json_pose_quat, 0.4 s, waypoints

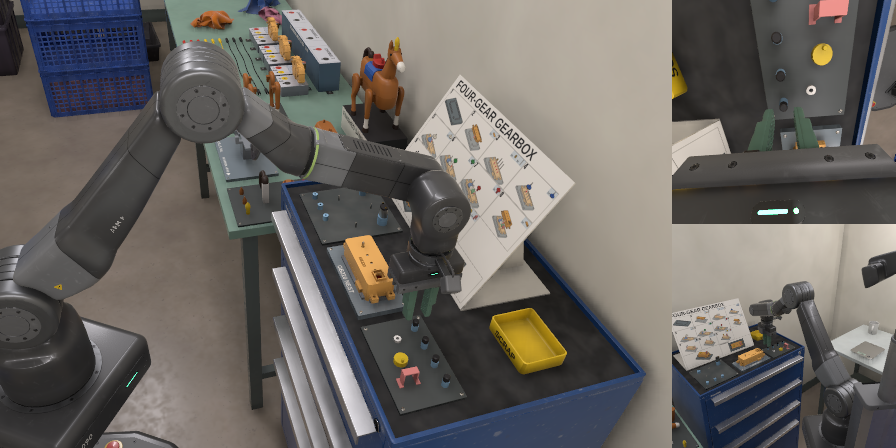R 631 250 52, 0 0 -100, -82 -57 0, 23. Base. Camera 658 -455 771, -20 76 -62, 95 29 6
{"arm": {"position": [0.631, 0.250, 0.052], "rotation": [0.002, -0.887, 0.462, 0.001], "gripper": 0.023}, "base": [0.000, 0.000, 0.000]}

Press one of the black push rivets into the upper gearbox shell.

{"arm": {"position": [0.630, 0.250, 0.050], "rotation": [0.002, -0.886, 0.463, -0.004]}, "base": [0.000, -0.001, 0.000]}
